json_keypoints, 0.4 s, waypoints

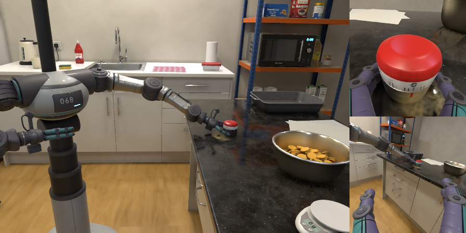R 317 -121 161, 7 100 -7, 97 -5 25, 83, tips 0 -50 96, 8 49 97, -8 49 97. L 488 524 19, 85 40 -35, 42 -91 0, 67, tips 0 40 96, 8 -38 97, -8 -38 97. Camera 1009 -419 458, -63 70 -34, 74 67 2
{"right": {"points": [309.1, -240.2, 169.3, 267.5, -118.2, 148.0, 367.3, -123.3, 173.7], "thumb": [0.0, -49.8, 96.1], "index": [7.6, 49.0, 96.9], "middle": [-7.6, 49.0, 96.9]}, "left": {"points": [386.5, 476.4, 61.0, 506.7, 484.7, 18.9, 469.8, 563.5, 19.1], "thumb": [0.0, 40.1, 96.3], "index": [7.6, -38.2, 97.0], "middle": [-7.6, -38.2, 97.0]}}

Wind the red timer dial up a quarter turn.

{"right": {"points": [309.0, -240.1, 169.1, 267.3, -118.2, 147.9, 367.1, -123.3, 173.6]}, "left": {"points": [388.8, 478.3, 58.2, 506.7, 492.1, 16.8, 474.8, 560.3, 17.1], "thumb": [0.0, 35.0, 96.3], "index": [7.6, -30.9, 96.9], "middle": [-7.6, -30.9, 96.9]}}
